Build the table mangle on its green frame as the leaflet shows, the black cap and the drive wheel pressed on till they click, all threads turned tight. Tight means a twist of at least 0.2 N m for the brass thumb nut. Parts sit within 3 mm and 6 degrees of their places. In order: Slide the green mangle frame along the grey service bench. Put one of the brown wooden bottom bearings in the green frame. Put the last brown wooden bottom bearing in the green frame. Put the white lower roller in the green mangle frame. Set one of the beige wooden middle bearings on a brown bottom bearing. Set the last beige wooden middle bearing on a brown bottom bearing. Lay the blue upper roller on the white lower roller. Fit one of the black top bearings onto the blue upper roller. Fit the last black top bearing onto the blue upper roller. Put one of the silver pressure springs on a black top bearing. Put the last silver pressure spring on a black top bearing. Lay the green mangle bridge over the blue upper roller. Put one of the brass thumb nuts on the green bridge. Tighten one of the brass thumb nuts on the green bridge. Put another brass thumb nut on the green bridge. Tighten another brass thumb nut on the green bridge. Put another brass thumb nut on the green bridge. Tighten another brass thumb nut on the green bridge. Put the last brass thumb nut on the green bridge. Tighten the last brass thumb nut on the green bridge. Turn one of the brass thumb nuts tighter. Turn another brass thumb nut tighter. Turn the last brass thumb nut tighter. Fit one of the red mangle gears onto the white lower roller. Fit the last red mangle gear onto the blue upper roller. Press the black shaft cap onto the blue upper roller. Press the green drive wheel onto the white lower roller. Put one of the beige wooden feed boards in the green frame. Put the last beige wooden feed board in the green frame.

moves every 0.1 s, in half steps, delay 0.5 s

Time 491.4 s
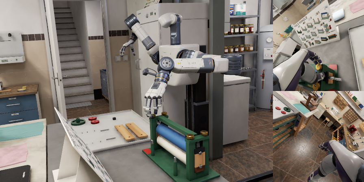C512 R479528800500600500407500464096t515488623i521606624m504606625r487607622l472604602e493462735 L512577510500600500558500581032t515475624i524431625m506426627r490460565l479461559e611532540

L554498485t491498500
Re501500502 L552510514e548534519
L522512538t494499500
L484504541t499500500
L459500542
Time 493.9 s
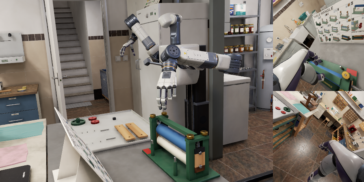C512 R479528800500600500407500464096t515488623i521606624m504606625r487607622l472604602e493462735 L526563488499600500523500597035t515478624i524428626m506428626r490460565l479461559e610531539

L566532407497444499500
L542544441497464499500
L521550472
L505538493
L502518499497498499500
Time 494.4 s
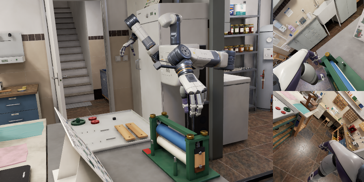C512 R479528800500600500407500464096t515488623i521606624m504606625r487607622l472604602e493462735 L547564459500600501463499593036t515478624i524428626m506428626r490460565l479461559e602527537

hold
hold
hold
L497516499502502499500
L496530498t500494500i500506500m500506500
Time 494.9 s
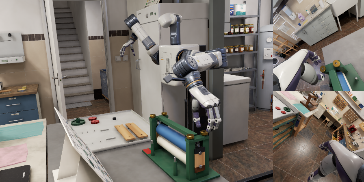C512 R479528800500600500407500464096t515488623i521606624m504606625r487607622l472604602e493462735 L554574449499600501445499583036t515478624i524428626m506428626r490460565l479461559e592524536

L496526498
Li500506500m500506500
Lt500495500i500506500m500506500
Lt500496500i500506500m500506500
Lt500495500i500506500m500506500
L500502500t500495499i500504499m500504498
